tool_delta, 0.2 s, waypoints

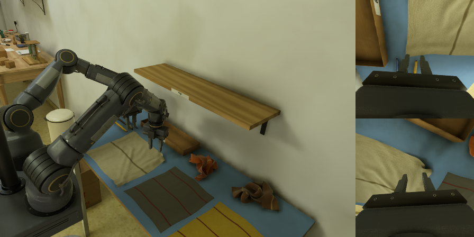R -66 726 1029, 0 100 0, 91 0 -41, 40. L -213 726 1225, 0 100 -1, -75 0 -66, 28. Base. Camera 784, 3 48 88, 100 -6 0

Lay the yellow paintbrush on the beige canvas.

R497506499500500492500 L484501496 B500500500
